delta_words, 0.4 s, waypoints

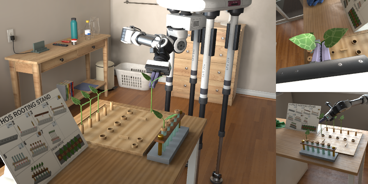R 74 491 1399, -29 63 -72, -92 0 38, 3. Base. Camera 775, 1 35 94, 100 -2 0

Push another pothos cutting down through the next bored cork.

R right 74 up 6 near 79 tipnear 1 close 3 B500500500
